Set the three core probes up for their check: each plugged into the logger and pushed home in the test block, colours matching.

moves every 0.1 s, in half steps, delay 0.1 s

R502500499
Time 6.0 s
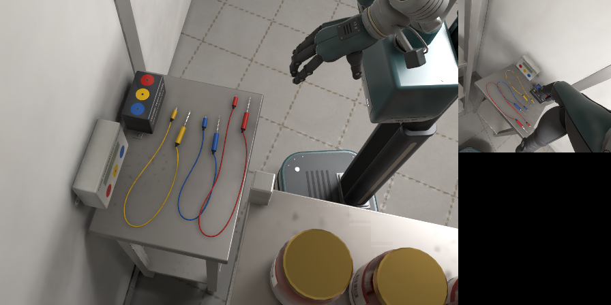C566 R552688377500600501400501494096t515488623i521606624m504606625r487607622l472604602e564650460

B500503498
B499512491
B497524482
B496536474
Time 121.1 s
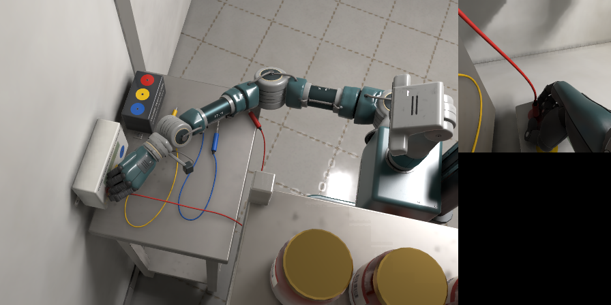C566 R433780348418550471494443418012t518529607i517567608m506543575r490540565l479539558e538783430

R510504490m500500499e503494505
R512504489l500500499
hold
R505502497
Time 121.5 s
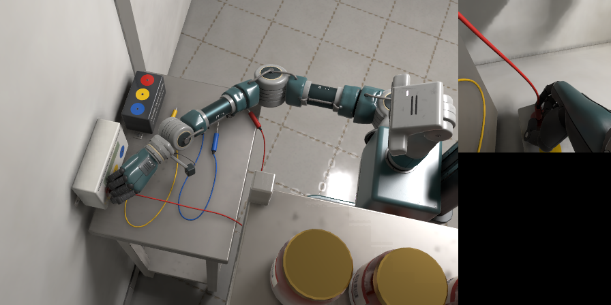C566 R435781346419550471494443418011t518528606i517566608m506543574r490540566l479539562e538782431

hold
hold
R507496494500502498500
R511494494499504494500m500501501
R517490494498508492500e501458516
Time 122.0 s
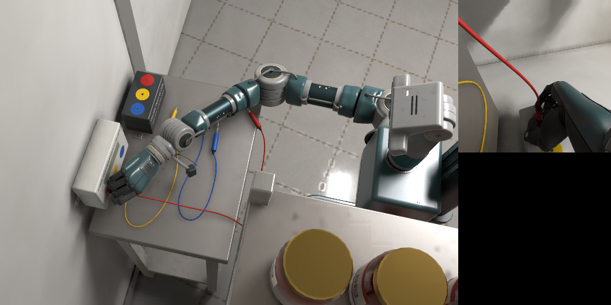C566 R436781346419551471493443418011t518528606i517566608m506543574r490540566l479539560e538781432

R521488494498510490500e501458514
R521490492498508490500e502480508
R515494493498506492500e500510498
R507496496e499516496
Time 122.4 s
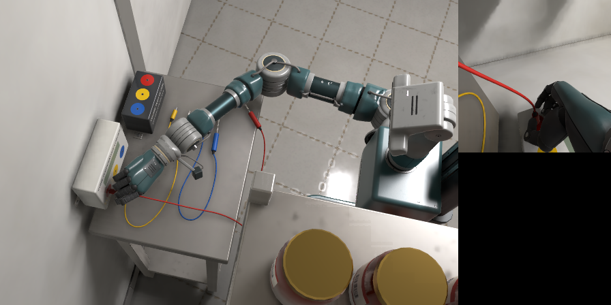C566 R439779346421556475485443419011t518529606i517566608m506544575r490540566l479539560e539774435

Re500504498
hold
hold
Rt500502500i501497500
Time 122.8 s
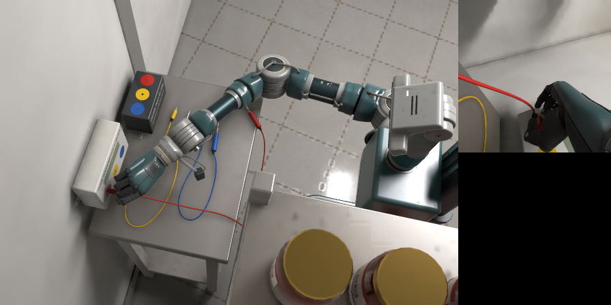C566 R440779345421557476483443420011t518529606i517566608m506544575r490540566l479539560e539775434

Rt500505500i501495500
hold
Ri500495500
Rt500498500i500499500
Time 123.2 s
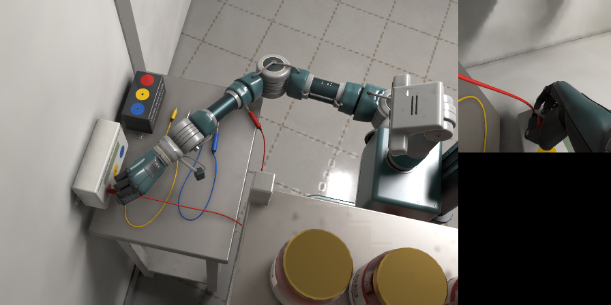C566 R440779345421557476483443420006t518532606i518562608m506544575r490540566l479539560e539775434

Rt500503498i501495497m500500498r500500499l500500498
Rt502514493i503486492m500500497r500500497l501500497
Rt503523487i505479486m500500497
Rt503523486i504481487m500500497r500500497l501501497
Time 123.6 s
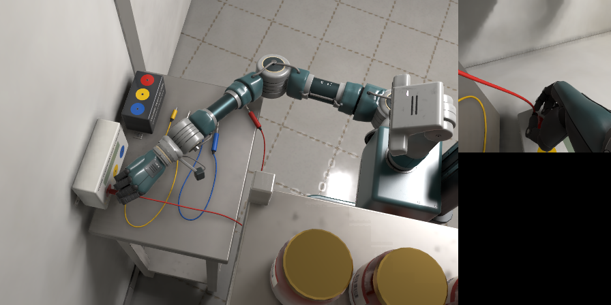C566 R440779346421557476483443420001t518534605i519556605m506544573r490540565l479539558e539775434

Rt503524485i505480487m500500497r500500497
Rt502522485i504482488m500500497r500500497l500500498
Rt501519487i503485490m500500497r500500497l500500498
Rt501515490i503488493m500500497r500500497l500500498
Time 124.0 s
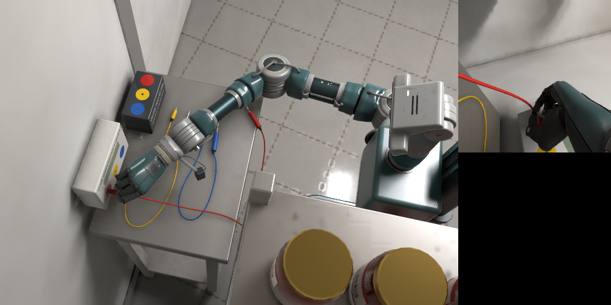C566 R440779346421557476483443420000t518535607i519555607m506544569r490540561l479540555e539776435

Rt500511493i501492496m500500497l500501498
Rt500508495i501495498m500500497r500501497l500501498
R502500498t500506496i501497499m500500497l500501498
Rm500501498
Rm500501498r499501499l500501499
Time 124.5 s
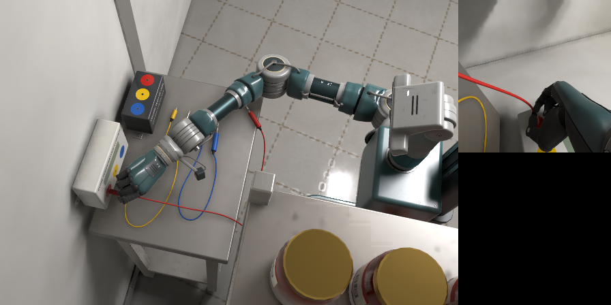C566 R440779346421557476483443420000t518534607i519555607m506544564r490540557l479541552e539776434

Rr499502499
hold
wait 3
Rt499505497r500501500
Rt500503498i500499499
